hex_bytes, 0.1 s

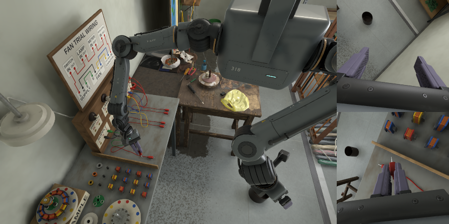R -202 932 516, 35 87 -34, -90 21 -37, 12. L 322 653 205, 52 85 2, 39 -22 -89, 94. Camera 1040, -3 76 65, 100 4 0

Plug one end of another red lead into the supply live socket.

7E585A7907507BB994FFF800800800800800800000
